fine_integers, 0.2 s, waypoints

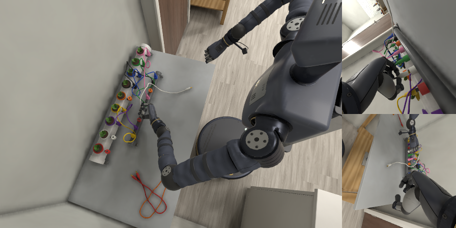R 383 -282 141, 40 -15 -90, 34 94 0, 11, tips 18 28 106, 18 66 108, 6 43 74, -10 40 66, -21 39 60. L 632 169 102, 98 13 -17, -14 99 -1, 0, tips 18 -37 105, 20 -53 107, 6 -44 70, -10 -40 62, -20 -39 56. Base. Camera 249 414 1106, 19 -28 -94, -90 -43 -5
38294,-28226,14094,4713,26655,-1089,1149,1755,2800,10610,1765,6561,10793,623,4336,7392,-1005,4036,6596,-2143,3903,5965,63214,16853,10207,-1246,17376,961,0,1772,-3741,10495,1965,-5303,10703,626,-4404,6967,-952,-4038,6165,-2047,-3923,5554,0,0,0

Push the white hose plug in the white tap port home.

38315,-28215,14082,4713,26656,-1090,1136,1753,2781,10612,1765,6598,10717,615,4337,7385,-1008,4047,6572,-2080,3911,5901,63141,17028,9392,-1227,17413,980,0,1984,-5445,9453,2219,-3621,9564,626,-4404,6667,-952,-4038,5865,-2047,-3923,5354,-2,0,-1
